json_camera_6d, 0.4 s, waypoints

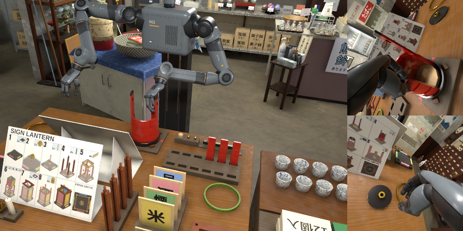R -545 -114 1569, -4 86 51, -65 37 -66, 17, tips 17 30 123, 25 64 125, 6 63 125, -13 40 67. L -106 -33 1544, 12 96 26, 73 -27 63, 2, tips 17 -36 123, 24 -54 125, 6 -54 124, -14 -43 56. Base. Camera 938, 4 -86 -51
{"right": {"position": [-0.545, -0.114, 1.569], "rotation": [0.756, 0.362, -0.544, -0.653, 0.367, -0.663], "gripper": 0.017, "thumb": [0.017, 0.030, 0.123], "index": [0.025, 0.064, 0.125], "middle": [0.006, 0.063, 0.125], "ring": [-0.013, 0.040, 0.067]}, "left": {"position": [-0.106, -0.033, 1.544], "rotation": [-0.669, -0.116, 0.734, 0.733, -0.266, 0.626], "gripper": 0.002, "thumb": [0.017, -0.036, 0.123], "index": [0.024, -0.054, 0.125], "middle": [0.006, -0.054, 0.124], "ring": [-0.014, -0.043, 0.056]}, "base": [0.000, 0.000, 0.000]}

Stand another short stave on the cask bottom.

{"right": {"position": [-0.545, -0.114, 1.569], "rotation": [0.756, 0.362, -0.544, -0.653, 0.367, -0.663], "gripper": 0.017, "thumb": [0.017, 0.030, 0.123], "index": [0.025, 0.064, 0.125], "middle": [0.006, 0.063, 0.125], "ring": [-0.013, 0.040, 0.067]}, "left": {"position": [-0.107, -0.026, 1.549], "rotation": [-0.672, -0.110, 0.732, 0.729, -0.272, 0.628], "gripper": 0.000, "thumb": [0.021, -0.065, 0.110], "index": [0.023, -0.037, 0.118], "middle": [0.006, -0.043, 0.117], "ring": [-0.013, -0.043, 0.056]}, "base": [0.000, 0.000, 0.000]}
